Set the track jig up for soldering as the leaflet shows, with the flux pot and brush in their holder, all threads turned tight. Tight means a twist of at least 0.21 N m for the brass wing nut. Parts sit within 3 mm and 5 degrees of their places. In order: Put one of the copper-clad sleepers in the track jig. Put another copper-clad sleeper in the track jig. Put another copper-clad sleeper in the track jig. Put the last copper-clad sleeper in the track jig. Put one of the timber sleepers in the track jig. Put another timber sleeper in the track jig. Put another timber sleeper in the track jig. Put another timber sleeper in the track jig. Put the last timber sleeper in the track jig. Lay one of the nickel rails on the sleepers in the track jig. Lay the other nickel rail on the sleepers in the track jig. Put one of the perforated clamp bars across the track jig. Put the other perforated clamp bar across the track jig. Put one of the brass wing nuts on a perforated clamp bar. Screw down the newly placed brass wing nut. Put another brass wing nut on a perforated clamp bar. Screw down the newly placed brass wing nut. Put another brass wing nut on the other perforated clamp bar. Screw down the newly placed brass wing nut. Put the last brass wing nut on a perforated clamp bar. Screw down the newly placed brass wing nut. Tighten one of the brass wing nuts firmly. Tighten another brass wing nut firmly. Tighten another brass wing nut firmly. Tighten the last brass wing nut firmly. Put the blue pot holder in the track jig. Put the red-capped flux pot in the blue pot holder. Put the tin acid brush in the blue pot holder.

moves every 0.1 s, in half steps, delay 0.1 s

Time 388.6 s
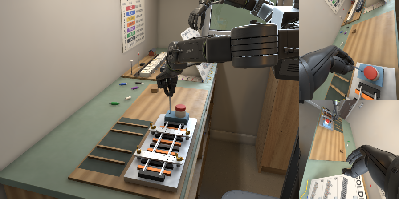C524 R565552598500600500421500439021t512522604i518556605m503556605r489557602l477558591e653529617 L520594475507600498546495411000t513467604i520456605m505458605r492466552l482467547e557530389

L502484499t500498499
Lm500501499
hold
Lm500501500
hold
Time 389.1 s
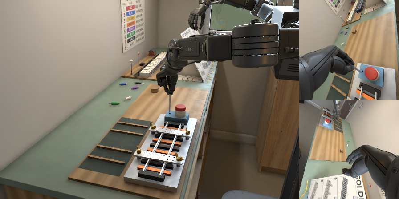C524 R565552598500600500421500439021t512522604i518556605m503556605r489557602l477558591e653529617 L520592475507600498546495411000t513467604i520456606m505458604r492466552l482467547e557530389

hold
hold
hold
hold
hold
hold
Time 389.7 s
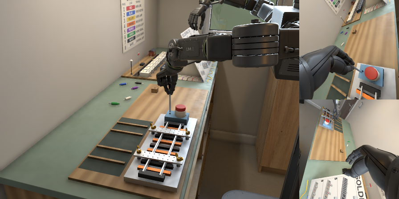C524 R565552598500600500421500439021t512522604i518556605m503556605r489557602l477558591e653529617 L520592475507600498546495411000t513467604i520456606m505458605r492466552l482467547e557530389

L501496497503500501500
L503492497505500502500
L502488495508500503500
L504484494510500502500
L504484494512500502500
L504484494512500502500
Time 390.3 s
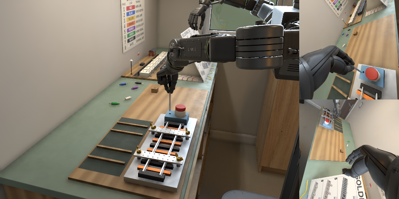C524 R565552597500600500421500439021t512522604i518556605m503556605r489557602l477558591e653529617 L520590475506600502546500411000t513467604i520456606m505458605r492466552l482467547e559530387

L504484494512500503500
L504488494512500502500
L503494497
L501502497
L502508499
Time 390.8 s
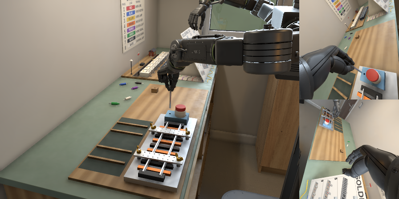C524 R565552597500600500421500439021t512522604i518556605m503556605r489557602l477558591e653529617 L521587474505599510546506411000t513466604i520456606m505459605r492466552l482467547e562532384

L502512499
L502514499
L502514499e495496504
L502514499
L502514499
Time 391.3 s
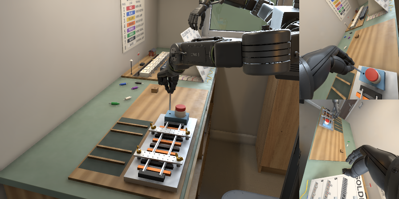C524 R565552597500600500421500439021t512522604i518556605m503556605r489557602l477558591e653529617 L520590474505599510546507411000t513466604i520456606m505459605r492466552l482467547e562532384

L502514499
L502514499
L502512499
L502508499
L502504499
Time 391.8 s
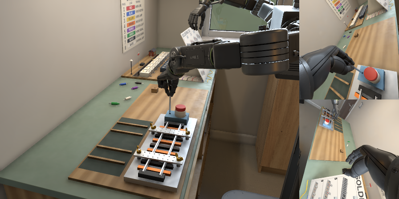C524 R565552597500600500421500439021t512522604i518556605m503556605r489557602l477558591e653529617 L520593474505599510546507411000t513466604i520456606m505459605r492466552l482467547e561532385

hold
L502500499
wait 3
L500500500
Lt500501500i500499500m500497500l500500501
Lt500506501i501493500m500491501r500500502
L502500499t500510501i500492500m500487501l500500501
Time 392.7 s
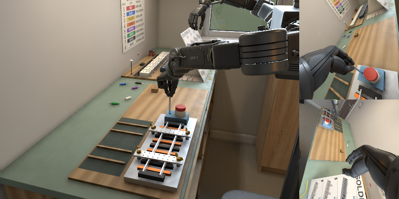C524 R565552597500600500421500439021t512522604i518556605m503556605r489557602l477558591e653529617 L520594475505599510546507411000t513467604i520456606m505458604r492466552l482467547e561532385

Li501490500m501488501l500500501
Li500492499m501491500r500500502l500500501
Li499494499m501494500l500500501
Lm500496500l500500501
Ll500500501
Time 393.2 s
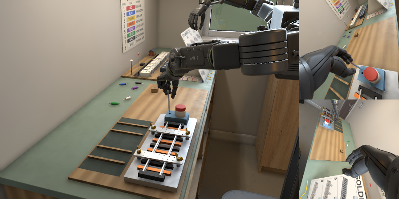C524 R565552597500600500421500439021t512522604i518556605m503556605r489557602l477558591e653529617 L520594475505599510546507411021t513476605i520442605m506442605r492466555l482467549e561532385

hold
L502498499i499501500m500501500
Li499502500
Lm501502500
Li500502501m501502501
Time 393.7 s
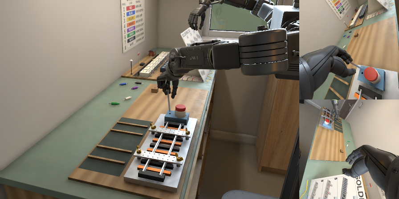C524 R565552597500600500421500439021t512522604i518556605m503556605r489557602l477558591e653529617 L520594475505599510546507411022t513477605i520442605m505442605r492466555l482467550e561532385

Li500502501
Li500502500m500502500
hold
Li499502500
L510498493
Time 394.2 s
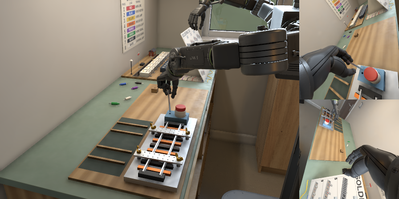C524 R565552597500600500421500439021t512522604i518556605m503556605r489557602l477558591e653529617 L520594475505599510546507411020t513477605i520445605m505445606r492466555l482467550e561532385

L519498490t500498500i500503500m500503500
L519498490t500494500i500507500m500506500
hold
Lt500494500i500507500m500506500
Lt500495500i500507500m500506500
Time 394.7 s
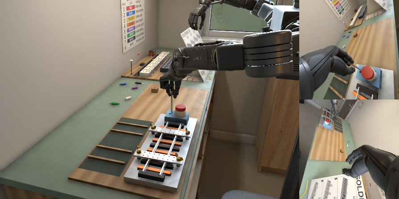C524 R565552597500600500421500439021t512522604i518556605m503556605r489557602l477558591e653529617 L523593473504599510546507412009t513472605i520451606m505450606r492466555l482467550e562533383

Lt500495499i500507499m500506499
Lt500494500m500506500
L499500498t500498499m500501499
L496500500t500497499i499503499m500501499r500500499l501500499
L491500504t500496499i499504499m500502499r500500498l501500498
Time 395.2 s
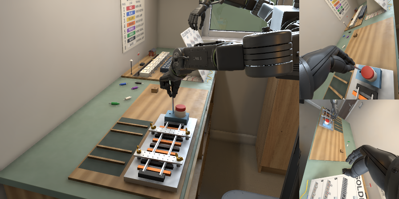C524 R565552597500600500421500439021t512522604i518556605m503556605r489557602l477558591e653529617 L523593474505599510546507411000t513466605i520458606m505457606r492466555l482467550e562533383

L489498505t500496499r500500497
Li499502499
L496498502l500500499
Lt501500500i500497501m500499500
Lt501506500i502490502m500493500r500500501l500500501
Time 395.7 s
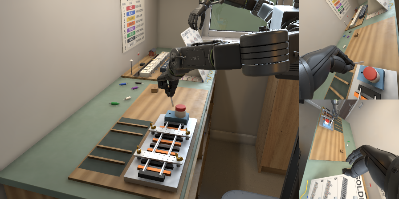C524 R565552598500600500421500439021t512522604i518556605m503556605r489557602l477558591e653529617 L521594474505599510546507411000t512465604i519462604m505458605r492466553l482467547e561533385

Lt501511500i501487501m500488500r500500502
Lt501511500i501487500m500489500
Li501488499m500492500r500500502l500500502
Li500490499m501495500
Li499493499
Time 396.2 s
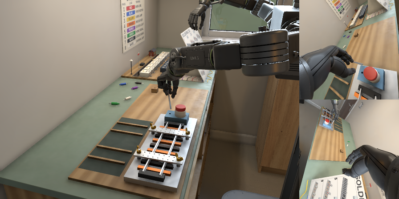C524 R565552598500600500421500439021t512522604i518556605m503556605r489557602l477558591e653529617 L521594474505599510546507411019t513476604i521445605m505444605r492466555l482467549e561533385

hold
Li499499499
Li499500500m500501500
Li499501500m500502499
Li499502501m500503500
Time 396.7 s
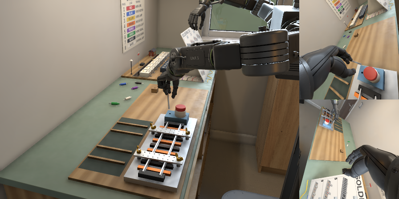C524 R565552597500600500421500439021t512522604i518556605m503556605r489557602l477558591e653529617 L521593474505599510546507411023t513477604i520441604m505442605r492466555l482467550e561533385

Lm500503500
Li500502501
Li500502500
Li500502500
hold
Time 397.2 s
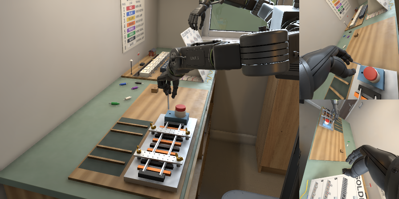C524 R565552597500600500421500439021t512522604i518556605m503556605r489557602l477558591e653529617 L521593474505599510546507411020t513477604i520444605m505445605r492466555l482467550e561533385

Li500501500
hold
hold
L501496497499506503500
L501494497499512503500
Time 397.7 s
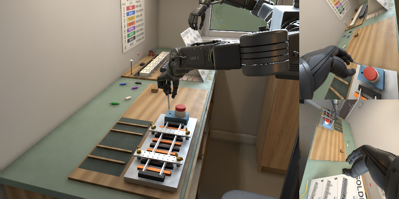C524 R565552597500600500421500439021t512522604i518556605m503556605r489557602l477558591e653529617 L521593474505599510546507411019t513477604i520445605m505445605r492466555l482467550e561533385

L500492496495522504500
L499492494494530507500
L499492492492538508500m501500499
L499492492493542509500
L497494493493544509500m501500500
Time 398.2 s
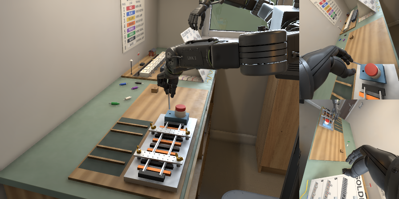C524 R565552597500600500421500439021t512522604i518556605m503556605r489557602l477558591e653529617 L520592473502600506531505405019t513477604i520445605m505445605r492466555l482467550e560533385

L499494492492546508500
L499496492492546508500e484496518
L499496492491546508500
L499498492491544510500
L501498493493544509500
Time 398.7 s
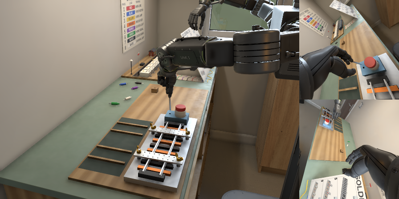C524 R565552597500600500421500439021t512522604i518556605m503556605r489557602l477558591e653529617 L519591472497600500496500400019t513477604i520445605m506445605r492466555l482467550e558533388

L501500493492540508500
L504502494494536507500
L502502495494528507500
L503504497495520504500i499499501m500500501
L501502497497512503500
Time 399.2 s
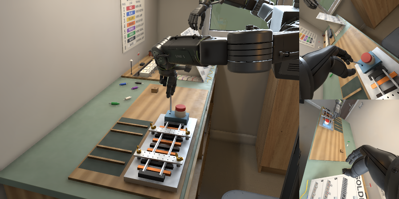C524 R565552598500600500421500439021t512522604i518556605m503556605r489557602l477558591e653529617 L519592471491600497470494405019t513477604i520445605m506445605r492466555l482467550e556533391

Lm499501500
hold
hold
Li500501499
hold
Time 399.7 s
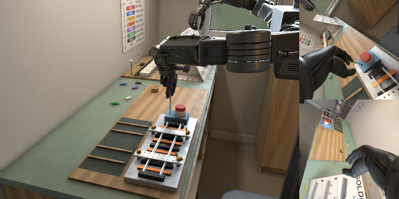C524 R565552597500600500421500439021t512522604i518556605m503556605r489557602l477558591e653529617 L519592470489599497467493406020t513477604i519444606m505445606r492466555l482467550e555533391

hold
Lm501500500
hold
hold
hold
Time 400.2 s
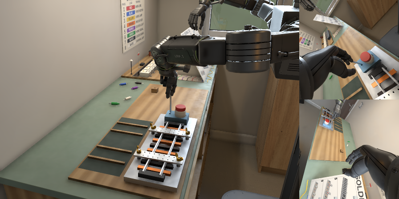C524 R565552598500600500421500439021t512522604i518556605m503556605r489557602l477558591e653529617 L519592470489599497467493406019t513477604i520445605m505445605r492466555l482467550e555533391

Lm501499499
Li500499500
hold
hold
hold
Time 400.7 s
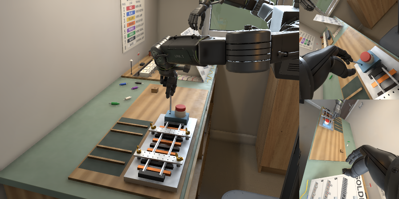C524 R565552598500600500421500439021t512522604i518556605m503556605r489557602l477558591e653529617 L519592470489599497467493406020t513477604i520444605m506444605r492466555l482467550e555533391

L500500496m500501500
L500502496
L499504494
hold
Li499501500m500501500
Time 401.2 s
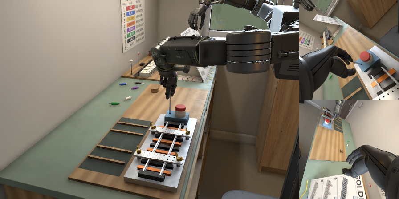C524 R565552598500600500421500439021t512522604i518556605m503556605r489557602l477558591e653529617 L519593470490599497467493406020t513477604i520444605m506444605r492466555l482467550e555533391

L501500497
Lm500501501
hold
hold
hold
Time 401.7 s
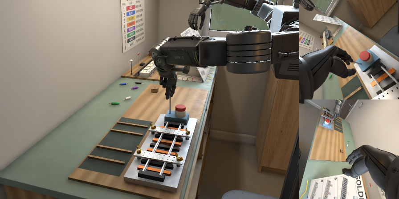C524 R565552598500600500421500439021t512522604i518556605m503556605r489557602l477558591e653529617 L518593470490599497467493406019t513477604i520445605m505445606r492466555l482467550e555533391

L502500499
hold
L503502501i500499500m500500499
hold
L502504499
L502504499
L502508499
L504510498
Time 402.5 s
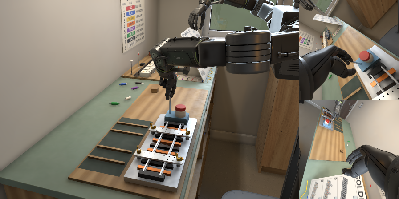C524 R565552598500600500421500439021t512522604i518556605m503556605r489557602l477558591e653529617 L518594470489599497467493406020t513477604i520445605m505445605r492466555l482467550e555534391

L504512498
L504514498
L502516499m500499500
L502518499
L501518497
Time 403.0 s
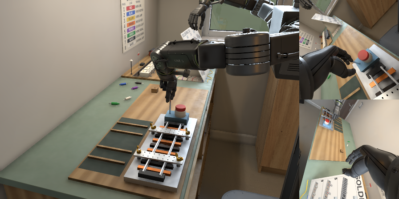C524 R565552597500600500421500439021t512522604i518556605m503556605r489557602l477558591e653529617 L519596470490599497467493406020t513477604i520444605m505445605r492466555l482467550e555535392

L501516497
Lm501501500
L502504499i500501500
Li500501500
Li500501501
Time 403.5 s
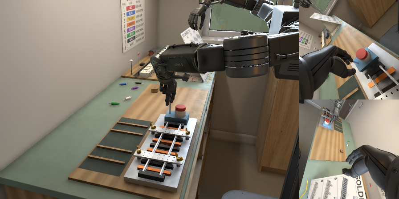C524 R565552597500600500421500439021t512522604i518556605m503556605r489557602l477558591e653529617 L518599470490599497467493406020t513477604i520445605m505444605r492466555l482467550e554536392

Li500500501
hold
L503500501
L504502505
L505504507e493496509
L505506507i499500499e493496509
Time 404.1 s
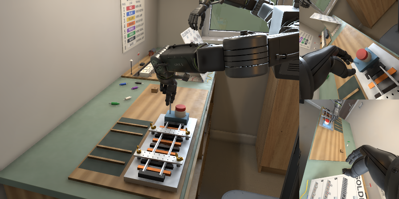C524 R565552597500600500421500439021t512522604i518556605m503556605r489557602l477558591e653529617 L519599470489599497467493406019t513477604i520445606m506445605r492466555l482467550e554536392

L504508505
L504510505i499499499
L504512505m500500501
L504514505
L504512505
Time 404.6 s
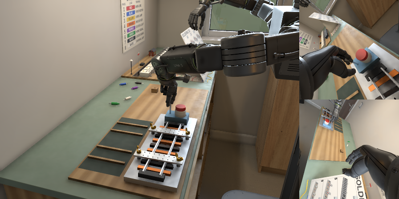C524 R565552597500600500421500439021t512522604i518556605m503556605r489557602l477558591e653529617 L519602472490599497467493406019t513477604i520446605m505445606r492466555l482467550e553536393

L504510505i500498501
L505506507
L505504507
L505502507m500499499
L502502506
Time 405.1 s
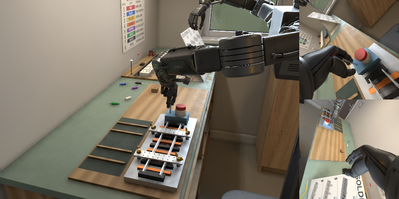C524 R565552597500600500421500439021t512522604i518556605m503556605r489557602l477558591e653529617 L520603473490599497467493406019t513477604i520445605m505445606r492466555l482467550e553536394

hold
L503500501
L503500501
hold
hold
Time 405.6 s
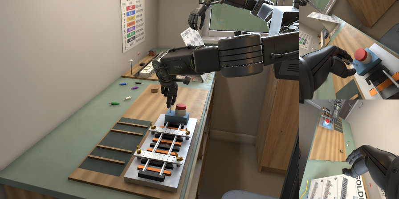C524 R565552597500600500421500439021t512522604i518556605m503556605r489557602l477558591e653529617 L520603474489599497467493406020t513477604i520444606m505445605r492466555l482467550e552537395

Lm501499501
hold
L501500497i500501500
L500502496m500501500
hold
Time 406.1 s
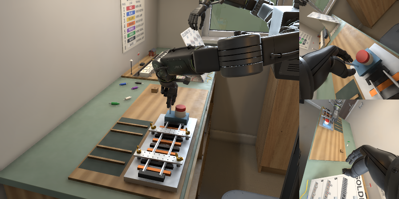C524 R565552598500600500421500439021t512522604i518556605m503556605r489557602l477558591e653529617 L520604474489599497467493406020t513477604i520444606m506444606r492466555l482467550e552537395

L500504496
L503504497
L503504497
hold
hold
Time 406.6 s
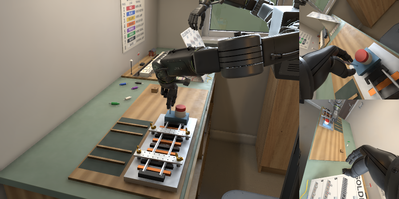C524 R565552598500600500421500439021t512522604i518556605m503556605r489557602l477558591e653529617 L520605473490599497467493406020t513477604i520445606m506445605r492466555l482467550e552537394

hold
Rt500497500i500503500m500503500r500503500l500503500 L501494502
Rt500492500i500509500m500509500r500509500l500508500 L502484504
Rt500487500i500514500m500514500r501511500l500513500 L502470506
Rt500483500i500517500m500515500r501513500l500516499 L504458505
Rt500482500i500517500m500517500r500515500l500515497 L504444505
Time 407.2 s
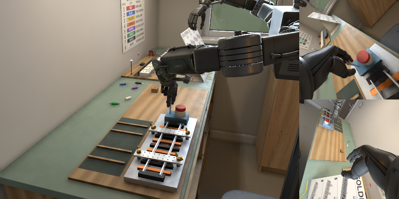C524 R565552598500600500421500439041t512513604i518567605m503567605r490566602l477569592e653529617 L520602474489599497467493406020t513477604i520445606m506445605r492466555l482467550e552536395

Rt500482500i500516500m500518500r500517500l500514495 L503432503e505470496
Rt501485499m500515500r500515500l500511495 L503420501
Ri500507499 L502414499t500503501i500497500m500497500
Ri500504499r500506499 L503414497t500509501i500491500m500491500
Rt500499500 L502418490501494497500t500514500i500486500m500486500
